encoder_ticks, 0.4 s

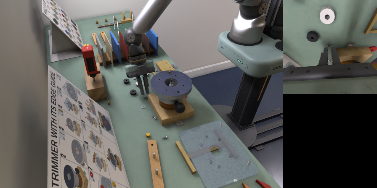R joints -6 49 -5 90 44 50 60, 614 128 33, -1 47 -88, -100 -3 0, 10. Torso joints 526. Base. Camera 837 805 641, -22 -72 -66, -94 33 -5
1979,2608,1987,3068,2546,2617,2726,10,526,0,0,2048

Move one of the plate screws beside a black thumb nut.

1976,2622,1993,3069,2553,2600,2721,26,526,0,0,2048
